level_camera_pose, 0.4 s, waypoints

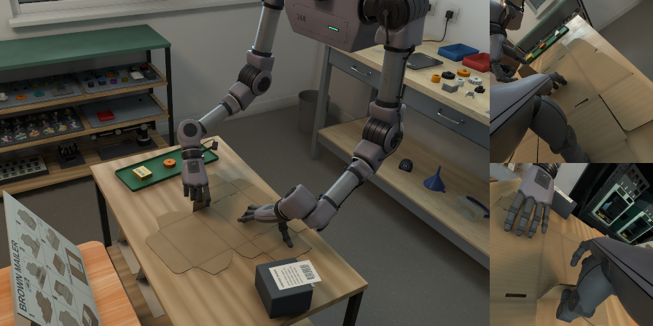R -97 916 1175, 3 99 -13, 25 -13 -96, 27, tips 18 18 107, 24 77 109, 5 44 75, -11 40 66, -27 38 60. L 119 966 1095, 0 100 0, 67 0 -74, 96, tips 15 37 107, 29 -129 107, 5 -133 105, -19 -130 105, -45 -123 84. Base. Camera 1742, 2 54 84, 100 -4 0
R476729544503599487525487404027t500500500i500500500m500500500r500500500l500500500 L530741524500600500567500426096t500500500i500500500m500500500r500500500l500500500 B500500500

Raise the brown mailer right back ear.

R484734534503599488524487404027t500500501 L531744524500600500567500426096t499489508i500507504m500505503
